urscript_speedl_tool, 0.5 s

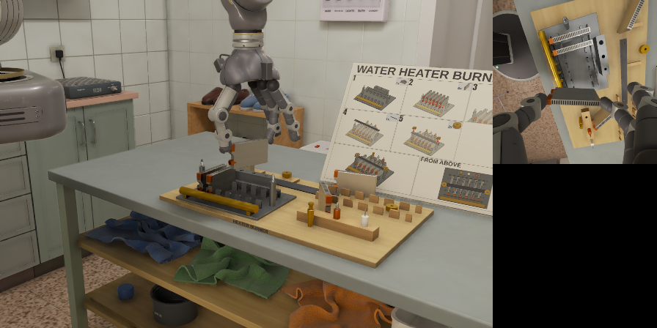R 7 229 962, 2 100 1, 80 -2 60, 87, tips 0 -58 176, 30 95 176, 0 52 178, -30 96 175. Base. Camera 389, 0 28 96, 100 -1 0

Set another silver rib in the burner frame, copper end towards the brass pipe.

speedl(in_tool([0.119, 0.007, 0.050, 0.00, 0.00, -0.58]), a=5)
rq_move(135)
set_thumb([0.000, 0.000, 0.000])
set_index([0.000, 0.000, 0.000])
set_middle([0.000, 0.000, 0.000])
set_ring([0.000, 0.000, 0.000])
set_base([0.000, 0.000, 0.000])
